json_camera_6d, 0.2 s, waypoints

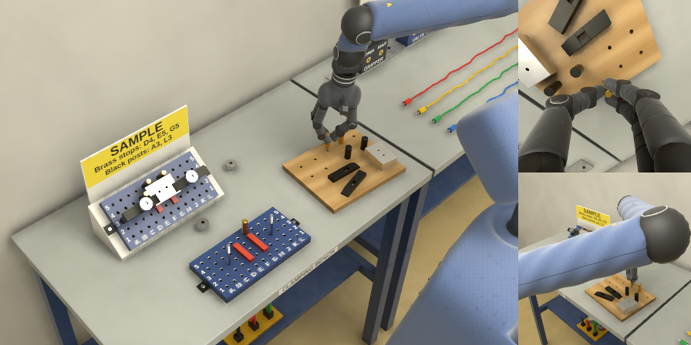R 193 -105 1862, -10 72 69, -99 -8 -7, 0, tips 0 -11 176, 15 7 178, -15 11 178. Base. Camera 2155, 1 -72 -70
{"arm": {"position": [0.193, -0.105, 1.862], "rotation": [-0.008, 0.691, -0.722, -0.994, -0.081, -0.067], "gripper": 0.000, "thumb": [0.000, -0.011, 0.176], "index": [0.015, 0.007, 0.178], "middle": [-0.015, 0.011, 0.178]}, "base": [0.000, 0.000, 0.000]}

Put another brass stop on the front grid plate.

{"arm": {"position": [0.178, -0.123, 1.813], "rotation": [-0.013, 0.790, -0.613, -0.984, -0.118, -0.132], "gripper": 0.001, "thumb": [0.000, -0.008, 0.175], "index": [0.015, 0.004, 0.176], "middle": [-0.015, 0.007, 0.177]}, "base": [0.000, 0.000, 0.001]}
